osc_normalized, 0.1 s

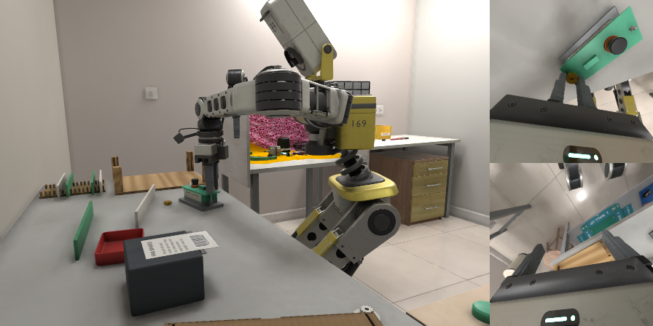R 310 -171 915, 0 0 -100, 0 100 0, 110. L 373 225 807, 0 0 -100, -28 -96 0, 21. Base. Camera 284 1124 1022, 0 -99 -17, -100 1 -2

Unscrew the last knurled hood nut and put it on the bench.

[0.000, 0.000, 0.000, 0.000, 0.000, 0.000, -1.00, -0.004, -0.007, 0.000, 0.002, 0.001, 0.312, 1.00, 0.000, 0.000, 0.000]
